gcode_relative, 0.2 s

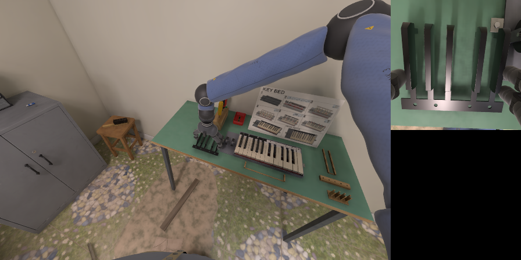R 725 46 51, 20 -6 -98, -23 -97 1, 127, tips 0 -78 176, 15 72 178, -15 72 178. Base. Camera 131 6 704, 71 14 -69, 19 -98 -1

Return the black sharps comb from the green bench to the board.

G91 G1 X-3.2 Y0.6 Z12.4 A0.0 B0.0 C0.0 S112.9
